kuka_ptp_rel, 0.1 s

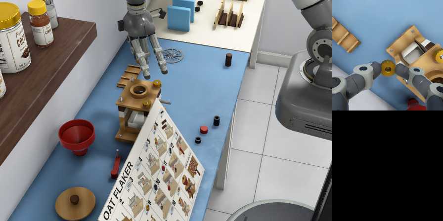R joints 18 41 19 92 -30 59 -150, 649 -39 198, -2 3 -100, -75 66 4, 19, tips 0 -22 175, 30 126 155, 0 21 177, -30 126 155. Torso joints 907. Base. Camera 89 1090 1098, 28 -68 -67, -93 -38 -1

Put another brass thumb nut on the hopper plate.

PTP_REL {A1 -1.48, A2 -0.06, A3 0.78, A4 0.33, A5 -1.41, A6 -0.15, A7 -1.45}
GRIP(4.2)
